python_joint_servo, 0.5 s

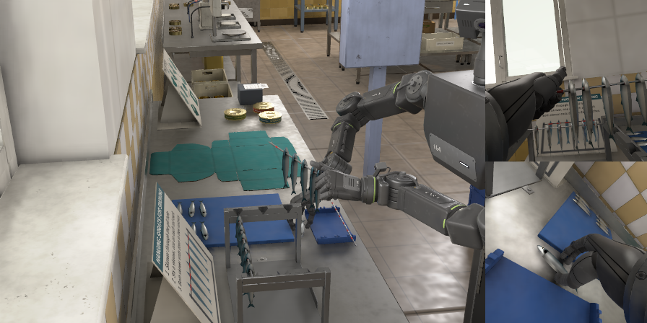R joints 29 65 -67 124 13 -70 87, 418 -266 14, 1 0 -100, 96 -28 1, 26, tips 13 21 104, 21 62 106, 6 57 104, -9 33 56, -18 33 51. L joints 72 47 -95 131 -25 -61 131, 511 24 279, 59 -64 -49, -73 -16 -67, 0, tips 45 -84 65, 19 -39 47, 4 -37 45, -10 -35 39, -24 -37 42. Torso joints 825. Base. Camera 1015 1214 890, -25 -89 -39, -96 28 -2
right.servo_j([0.510, 1.138, -1.167, 2.170, 0.222, -1.222, 1.511])
right.gripper.move(0.026)
right.move_thumb(0.013, 0.021, 0.104)
right.move_index(0.021, 0.062, 0.106)
right.move_middle(0.006, 0.057, 0.104)
right.move_ring(-0.009, 0.033, 0.056)
right.move_little(-0.018, 0.033, 0.051)
left.servo_j([1.263, 0.825, -1.659, 2.285, -0.431, -1.068, 2.282])
left.gripper.move(0.000)
left.move_thumb(0.045, -0.084, 0.065)
left.move_index(0.019, -0.039, 0.047)
left.move_middle(0.004, -0.037, 0.045)
left.move_ring(-0.010, -0.035, 0.039)
left.move_little(-0.024, -0.037, 0.042)
torso.move(0.825)
base.move(0.000, 0.000, 0.000)

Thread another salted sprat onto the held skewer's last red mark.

right.servo_j([0.523, 1.154, -1.154, 2.197, 0.257, -1.240, 1.497])
right.gripper.move(0.024)
right.move_thumb(0.013, 0.022, 0.104)
right.move_index(0.020, 0.058, 0.105)
right.move_middle(0.006, 0.057, 0.105)
right.move_ring(-0.009, 0.034, 0.056)
left.servo_j([1.262, 0.826, -1.658, 2.290, -0.433, -1.071, 2.283])
left.move_thumb(0.046, -0.084, 0.066)
left.move_index(0.019, -0.041, 0.046)
left.move_middle(0.004, -0.038, 0.044)
left.move_ring(-0.011, -0.036, 0.038)
